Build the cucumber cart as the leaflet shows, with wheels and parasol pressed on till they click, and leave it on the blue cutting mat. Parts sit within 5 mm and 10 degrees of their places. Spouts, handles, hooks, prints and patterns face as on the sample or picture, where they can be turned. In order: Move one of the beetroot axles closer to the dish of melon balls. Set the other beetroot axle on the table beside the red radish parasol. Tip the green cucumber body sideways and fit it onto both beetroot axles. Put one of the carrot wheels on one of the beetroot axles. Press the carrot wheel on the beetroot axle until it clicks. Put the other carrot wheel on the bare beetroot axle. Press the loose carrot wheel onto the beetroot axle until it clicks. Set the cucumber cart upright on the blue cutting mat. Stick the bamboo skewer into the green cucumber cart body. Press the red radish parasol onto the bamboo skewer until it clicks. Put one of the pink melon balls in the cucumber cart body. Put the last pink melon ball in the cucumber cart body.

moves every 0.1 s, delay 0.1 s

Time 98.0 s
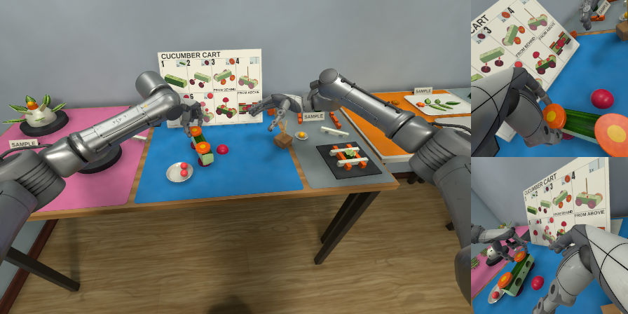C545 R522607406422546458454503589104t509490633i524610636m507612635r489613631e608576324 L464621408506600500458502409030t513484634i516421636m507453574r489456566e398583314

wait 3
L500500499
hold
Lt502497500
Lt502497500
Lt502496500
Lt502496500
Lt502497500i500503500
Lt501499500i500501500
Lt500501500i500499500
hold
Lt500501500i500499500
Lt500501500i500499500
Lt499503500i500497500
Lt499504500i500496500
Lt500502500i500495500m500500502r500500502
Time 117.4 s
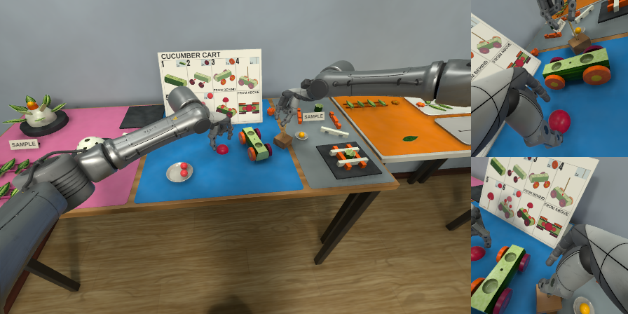C545 R543614413462591483467504594013t515529634i517571635m507547581r490543571e612539324 L489630400506600498436502423039t512487634i516411636m507453580r489457571e409588318

R524504502493500519500i500497499m500500499 L499499499
R523503502493500518500t501507498i501492498m500500498r500501498
R521503502494500516500t500502500i499500500m500501500r499500500
R515502501495500513500t500502500i500499500m500500501
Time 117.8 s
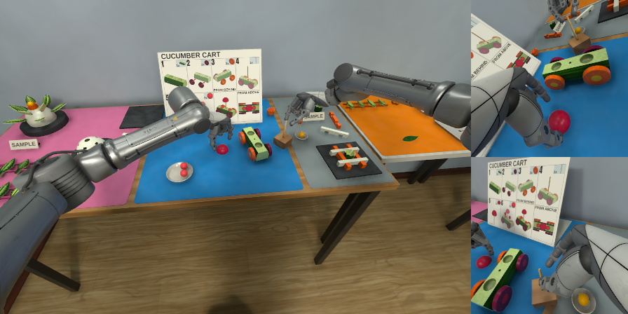C545 R552615415440576474466505594006t516534633i517565634m507547579r489544570e616554322 L489630400506600498437502423039t512487634i516411636m507453580r489457571e409588318

R510502500496500509500t500506499i500496499m500500498r500500498
Rt500499500i500501500m500500501r501500500
Ri499503501m500500501
R499498498500500500500t499496501r500500502
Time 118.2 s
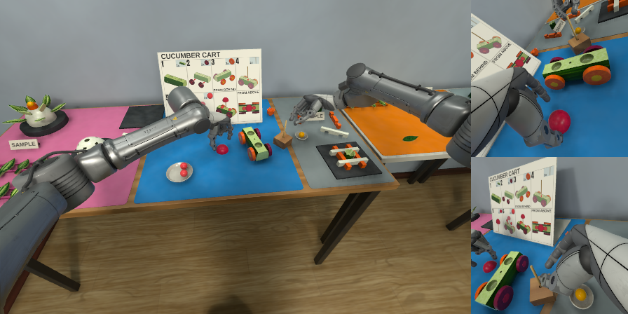C545 R555616415432567471466506594005t516535633i517566634m507547579r489543570e615561322 L489630400506600498437502423039t512487634i516411636m507453580r489457571e409588317

hold
hold
hold
R497499499
hold
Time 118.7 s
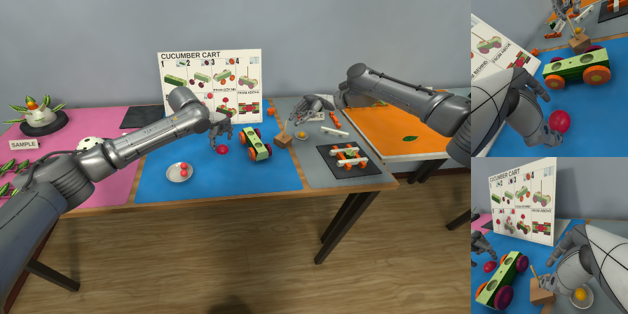C545 R556616415432567471466506594009t516532634i516568635m507547580r489544571e615561322 L489630400506600498437502423039t512487634i516411636m507453580r489457571e409588317

hold
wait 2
Lt500503500i500496500
Lt498510501i500489501
Lt497517500i500483500
